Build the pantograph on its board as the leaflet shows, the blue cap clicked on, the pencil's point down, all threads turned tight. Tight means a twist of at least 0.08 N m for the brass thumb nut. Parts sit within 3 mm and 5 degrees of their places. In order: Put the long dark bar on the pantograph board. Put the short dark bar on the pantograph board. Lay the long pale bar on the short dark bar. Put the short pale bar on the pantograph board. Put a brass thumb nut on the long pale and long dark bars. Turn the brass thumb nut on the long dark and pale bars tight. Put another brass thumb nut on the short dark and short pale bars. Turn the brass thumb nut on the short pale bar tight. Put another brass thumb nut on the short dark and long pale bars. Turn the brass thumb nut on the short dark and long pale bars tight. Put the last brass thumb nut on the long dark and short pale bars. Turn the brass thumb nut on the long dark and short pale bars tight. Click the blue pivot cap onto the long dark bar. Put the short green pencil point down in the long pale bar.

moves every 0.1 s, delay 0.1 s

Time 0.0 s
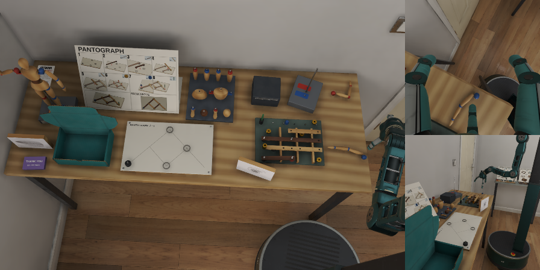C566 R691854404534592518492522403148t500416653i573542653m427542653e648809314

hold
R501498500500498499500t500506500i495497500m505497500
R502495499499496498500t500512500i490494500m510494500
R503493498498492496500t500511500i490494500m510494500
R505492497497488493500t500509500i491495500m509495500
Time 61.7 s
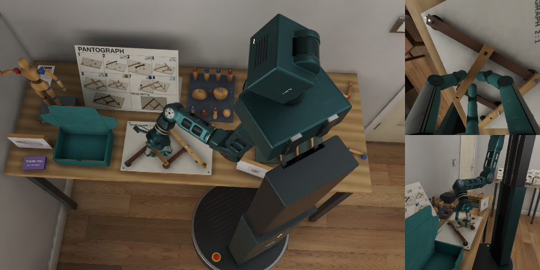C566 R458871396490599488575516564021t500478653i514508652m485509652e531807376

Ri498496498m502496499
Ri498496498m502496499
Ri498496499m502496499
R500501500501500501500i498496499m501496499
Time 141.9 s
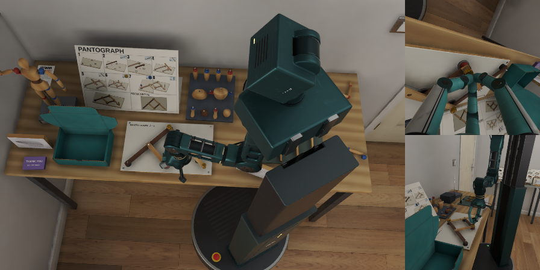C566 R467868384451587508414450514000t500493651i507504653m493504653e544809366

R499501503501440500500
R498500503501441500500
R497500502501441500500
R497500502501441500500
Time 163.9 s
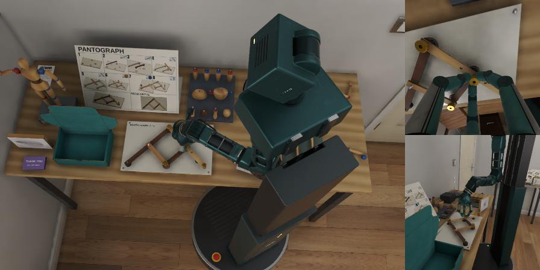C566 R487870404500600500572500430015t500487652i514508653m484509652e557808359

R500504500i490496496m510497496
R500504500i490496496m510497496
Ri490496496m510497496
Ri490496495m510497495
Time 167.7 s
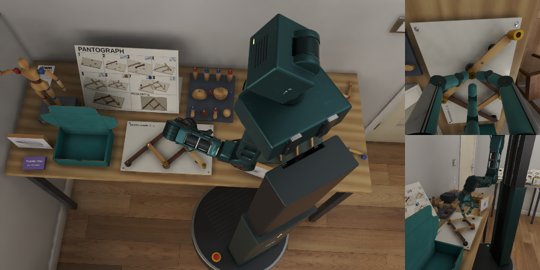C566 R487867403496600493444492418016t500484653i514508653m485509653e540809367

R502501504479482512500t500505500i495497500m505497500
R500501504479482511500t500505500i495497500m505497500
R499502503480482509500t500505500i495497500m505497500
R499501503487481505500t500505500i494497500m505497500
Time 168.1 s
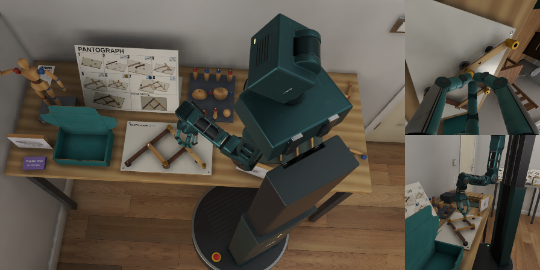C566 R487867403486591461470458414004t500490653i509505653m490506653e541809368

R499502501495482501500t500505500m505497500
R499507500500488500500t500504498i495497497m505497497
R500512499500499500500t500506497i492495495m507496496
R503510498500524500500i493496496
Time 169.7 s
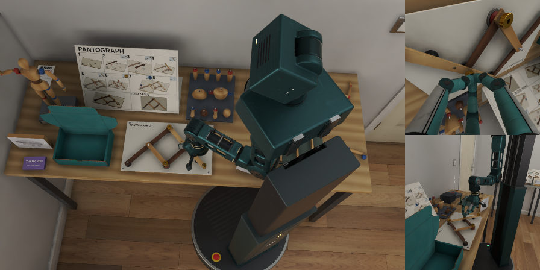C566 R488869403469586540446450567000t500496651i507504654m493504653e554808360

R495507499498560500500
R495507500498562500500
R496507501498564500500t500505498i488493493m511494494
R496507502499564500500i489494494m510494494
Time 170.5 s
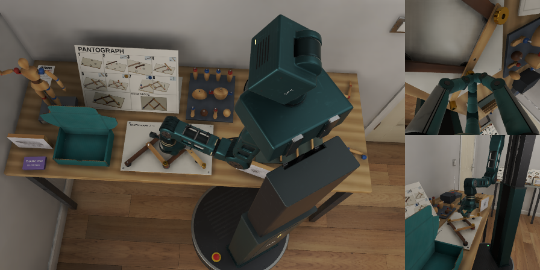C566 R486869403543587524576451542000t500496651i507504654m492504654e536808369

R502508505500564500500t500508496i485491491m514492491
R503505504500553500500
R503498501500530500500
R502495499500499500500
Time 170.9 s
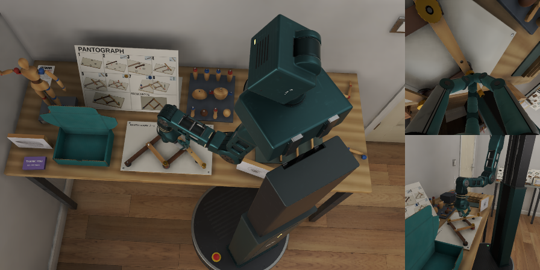C566 R486869403547587486584451476000t500496652i507504654m493504653e531807374

R502496497501469500500t500507497i488493493m511494494
R501498495501450500500t500508496i487492492m512493493
R501499495501442500500t500509495i486492491m513492492
R501500496500441500500t500510495i485492491m514492492
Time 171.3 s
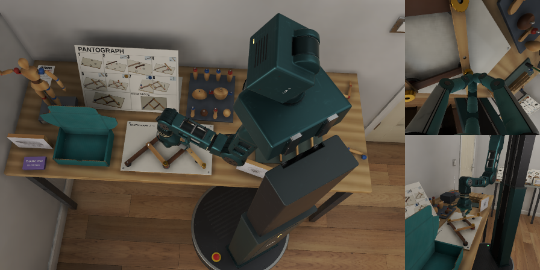C566 R487867403548587509586451516000t500494653i507504654m493504653e533808372

R502500497500440499500
R503500498500441499500
R504500498500441500500t500505498i492496496m507496496
R504501499500441500500t500504498i493496496m506497496
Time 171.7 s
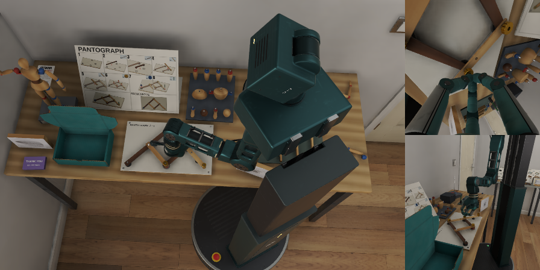C566 R487867403526587542545450574000t500494653i507504654m493504654e540809367

R504500500500441500500t500503498i494496496m505497497
R503500501500441499500
R503500501500441499500
R502501502500441500500m506497496
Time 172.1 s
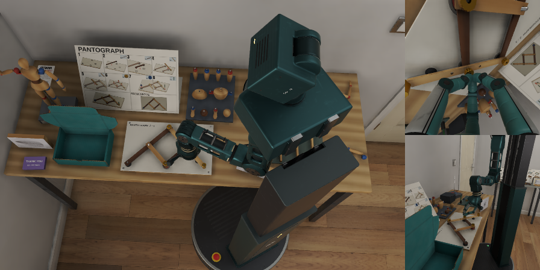C566 R488867403486587547475451583000t500493653i507504654m493504654e551809363

R502501502501442500500
R502500503501443500500
R502500503501443499500
R500500503501443499500
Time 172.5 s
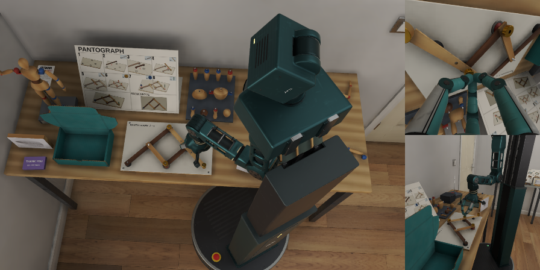C566 R488867403455587522422450539000t500493653i507504654m493504653e554808359

R499500503501442499500t500503498
R499500504500441499500i494497496
R499500504500441499500
R498500503501441500500m505497497
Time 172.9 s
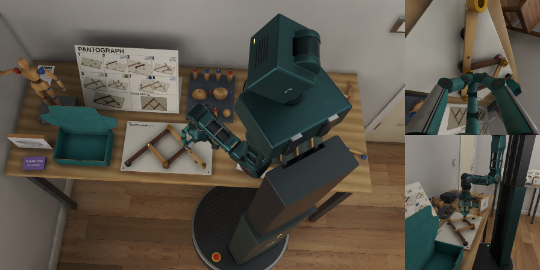C566 R488867404454587482419451469000t500493652i507504654m493504653e549809362

R497500502501440500500
R498500502501447500500t500503498
R499500501501468500500
Ri495497497
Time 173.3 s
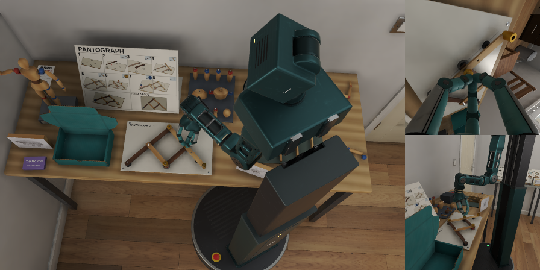C566 R487867404479587455463451421000t500493652i507504653m493504653e541809369

hold
hold
hold
R500507500t500502498
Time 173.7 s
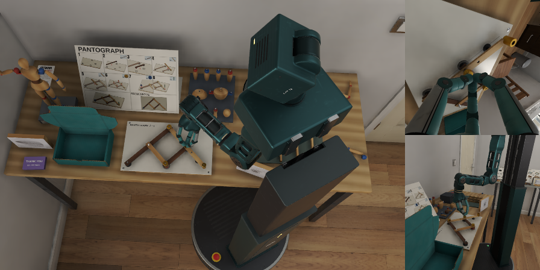C566 R488867404480587455466451420000t500493652i507504653m493504653e540809370

R500513500500504500500
R501510499499523500500t500502499
R502506496499545500500t500502500i492495496m507496496
R503506495499558499500t500505499i489493494m510494495
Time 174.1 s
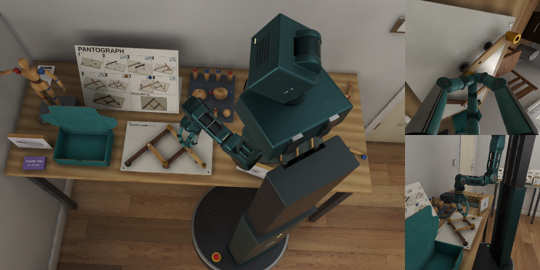C566 R488869404471587460451450428000t500495650i508504653m492504653e541809369

R502506495499560499500t500506499i487493493m512493494
R500506495499560499500t500507498i486492492m513493493
R499506495499560500500i485491491m513492492
R499506495499558500500t500507497
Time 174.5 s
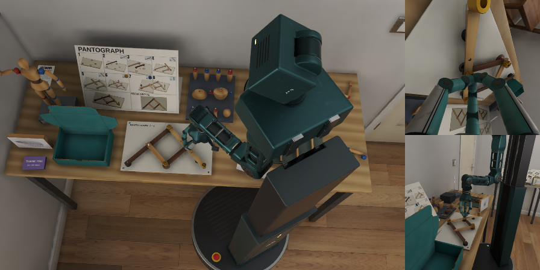C566 R488869403451587494414450489000t500496650i508504654m493504653e549809361

R498506496499557500500
R497506496498558499500m514492492
R497506497498558500500t500508497i484491491
R497506498498558500500
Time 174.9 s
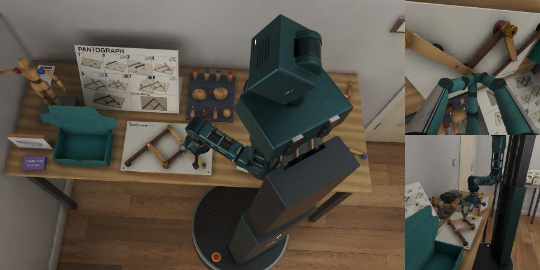C566 R488869403462586532433450554000t500496651i508504654m493504653e554808360

R497506499498559500500
R496506500498559500500
R496506501498560500500
R497507501498560500500
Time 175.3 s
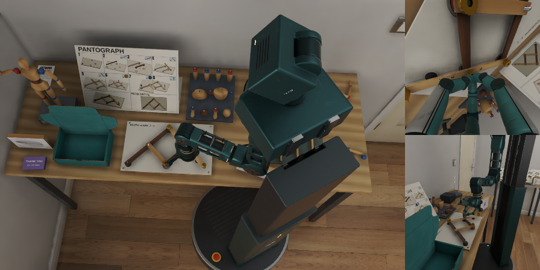C566 R487869402497586551495449586000t500496651i507504654m492504653e550809364

R498507502498560501500
R499507503499560501500
R499507504499560500500
R500507504499560500500
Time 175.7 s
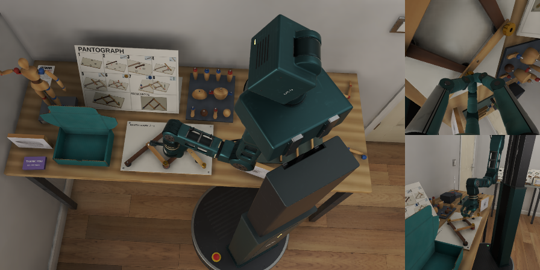C566 R486869403535587536561450561000t500496651i507504654m492504653e539809368

R501507504499560501500
R502507504499560501500
R503506503499558500500
R503502502499541500500
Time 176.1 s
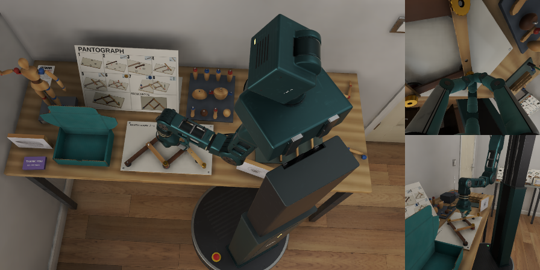C566 R486869404549587498587451496000t500497651i508504654m492504653e532808372

R502496500
R502494497501486500500
R501496495501459500500
R501498494500444500500
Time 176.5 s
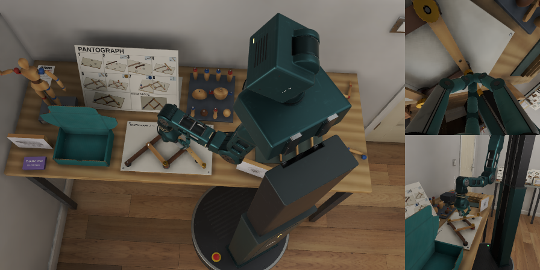C566 R487868403549587493586451487000t500495652i507504654m493504653e531808373

R501500495500441500500
R502500497500441500500
R503501498500441500500
R503500498500441500500
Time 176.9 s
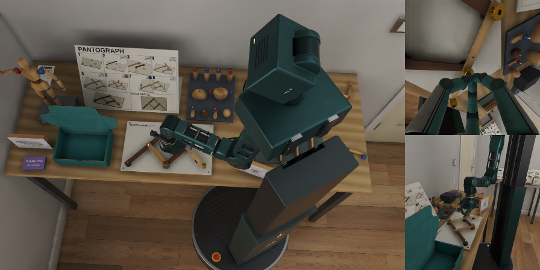C566 R487867403538587532567451555000t500495652i507504654m493504653e537809369

R503500498500441500500t500504498i491495495m508495496
R503500499500441499500t500503499i493496496m506496497
R504500500500441499500
R504500501500441500500t500503498
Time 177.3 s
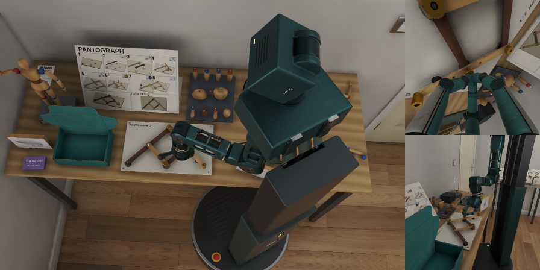C566 R487867402502587549503451587000t500494653i507504654m492504654e547809365

R503500502500441500500t500503498i493496496m506497496
R502501502501442500500
R502501503501443500500t500503498
R502500503501443499500i494496496
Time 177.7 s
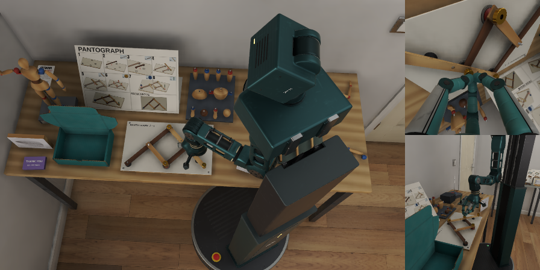C566 R488868403464587535439450562000t500494652i507504654m492504654e554808360

R501500503501443499500
R500500503501442499500
R499500504501442499500t500502498
R499500504501441499500
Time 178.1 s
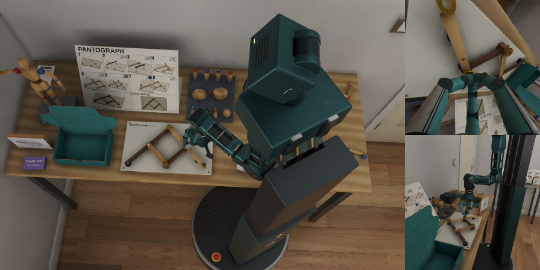C566 R488867403450587499413450497000t500494652i507504654m492504653e552808360

R498501503500441500500i494497496m505497497
R498500502500440500500
R497500502501441499500
R498500502501455499500
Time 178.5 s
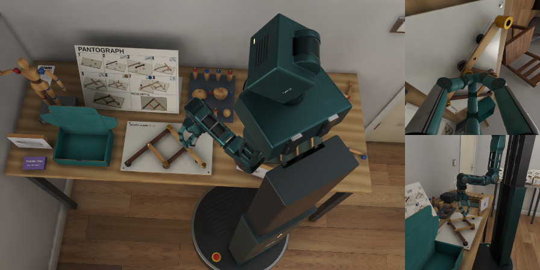C566 R488868404468587462444450434000t500493651i507504653m493504653e544809366

R499500501501478500500t500502499
Ri495497497
hold
R501500499
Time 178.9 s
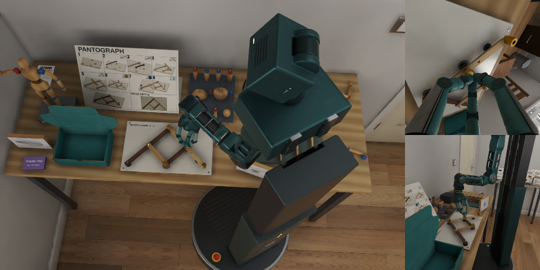C566 R487868404481587455466451420000t500493651i507504653m493504653e540809370

hold
R500502500
R500507500
R500512499500505500500
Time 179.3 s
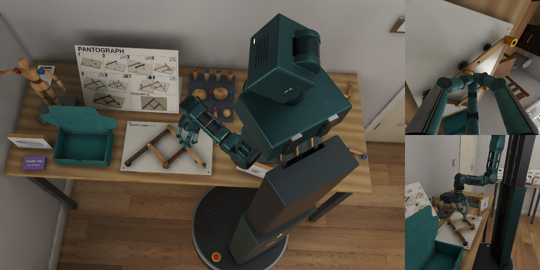C566 R487868404480587455466451420000t500493651i507504653m493504653e540809370

R502509498500525500500
R503506496499547500500t500502499i493496496m507496496
R503506496499558500500t500505498i488493493m511494494
R502506495499560499500t500506498i487492492m513493493
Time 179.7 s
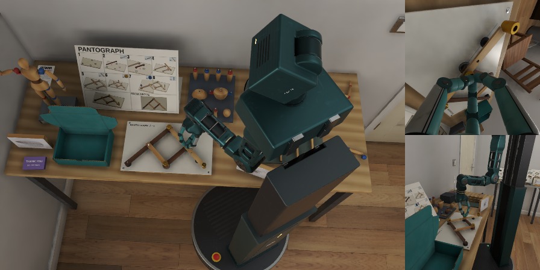C566 R488869404463587467436450441000t500495650i508504653m492504653e543809367

R501506495499560499500t500507498
R500506495499560499500i486492492
R500506495498559500500
R499506495498558500500t500507497m514492492
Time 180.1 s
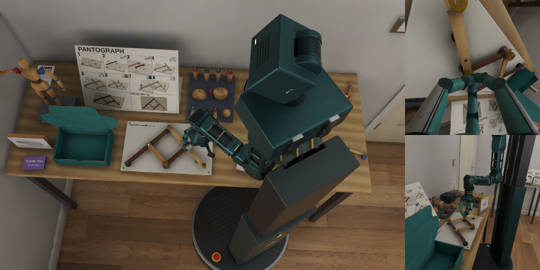C566 R488870403450587506414450508000t500496650i507504653m492504653e551808360

R498506496498557500500
R497506497498557499500
R497506497498558500500t500508497i485491491
R497506498498559500500
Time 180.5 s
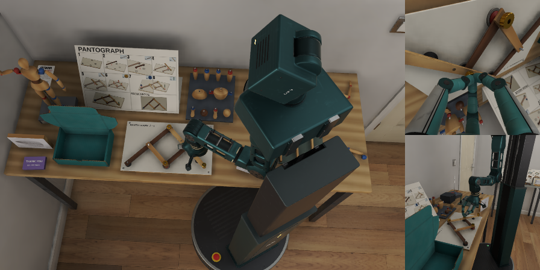C566 R487870403469586540446449568000t500496650i507504654m492504653e554808360

R497506499497560500500
R496506500497559500500
R497506501498560501500
R497506502499560501500
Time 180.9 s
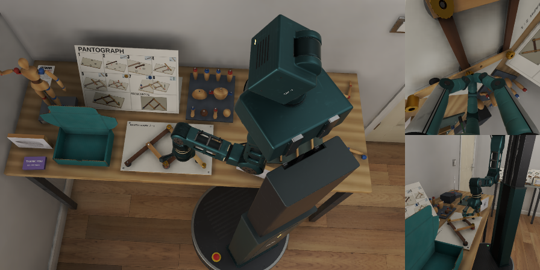C566 R487869403509586549515450585000t500496651i507504654m492504653e547809365

R498506502499560501500
R498506503498560500500
R499507504498560501500
R500507504499560501500
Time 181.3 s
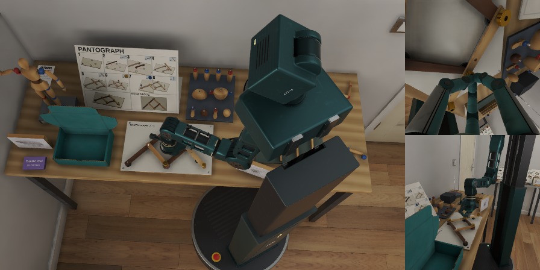C566 R486870403542587526574450546000t500497651i508504654m492504653e537808369

R501506504500560500500
R502506504500557500500
R502501502500539500500
R502495500500515501500
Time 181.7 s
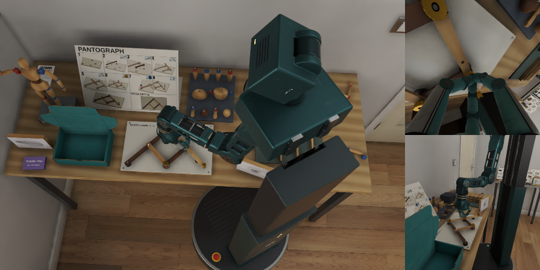C566 R486869404548587488584451479000t500497651i508504654m492504653e531807374

R501494497500483500500
R500496496501457500500
R500499495501443500500
R502500495500441500500
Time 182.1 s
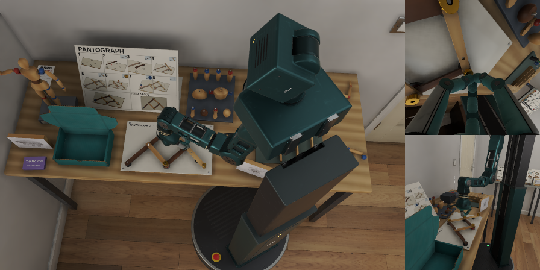C566 R487868403549587505587451507000t500495652i507504654m493504653e532808372

R502500497500441500500
R503500498500441500500
R503500498500441499500t500507497i487493493m512493494
R503500498500441499500t500502499i493496496m506496497
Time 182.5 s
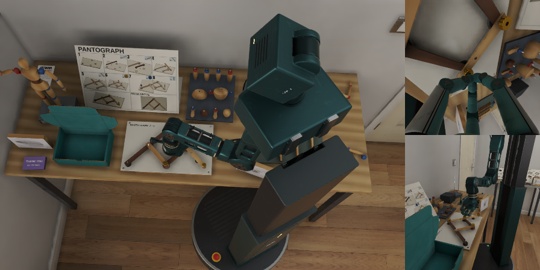C566 R487868403530587540553451569000t500495652i507504654m493504653e540809368

R503500499500441500500
R504500500500441500500
R504500501500441499500i493496496
R503501502500441499500m506497496
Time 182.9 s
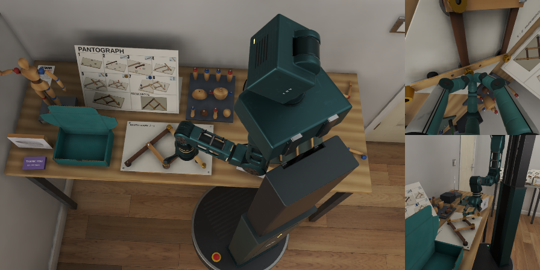C566 R488868402490587549484450585000t500494652i508504654m492504654e550809364

R502501503500442500500t500502498
R502500503501442500500
R502500503501443499500i494496496
R501500503501443499500
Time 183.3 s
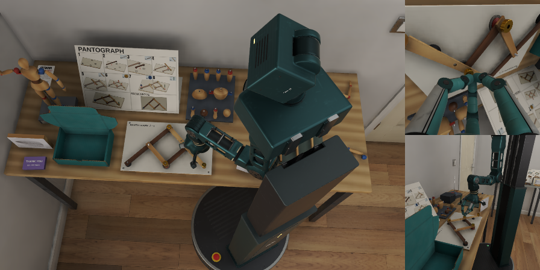C566 R488868403458587526427450546000t500494651i507504654m492504653e554808360

R500500503501442499500m505497497
R499500503501442500500
R499500503501441499500t500502499
R498500503501441499500
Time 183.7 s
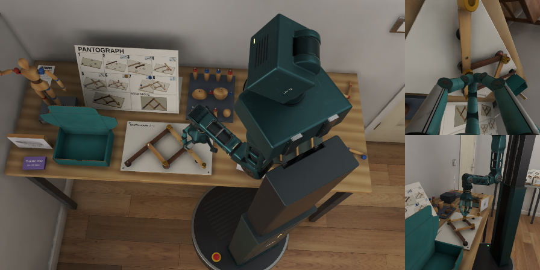C566 R488868403452587487416450478000t500494651i507504654m492504653e550809361

R497500503500440499500
R497501502500441499500i495497497
R498500502501457500500
R500500500501480500500
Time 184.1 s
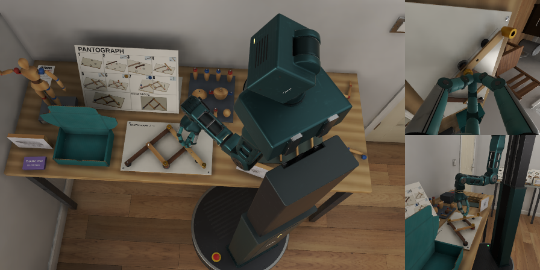C566 R487868404477587456459451423000t500494651i508504654m492504653e541809369

hold
R501500499500500500500t500501499
hold
hold
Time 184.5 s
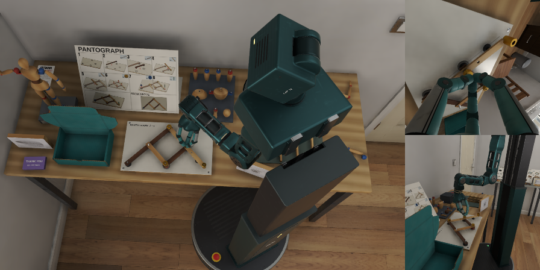C566 R488868404481587455466451420000t500494651i508504654m492504653e540809370

R500505500m504497497
R500511500500501500500
R501511499500517500500
R503506497500539500500t500501500i494496496m506497497
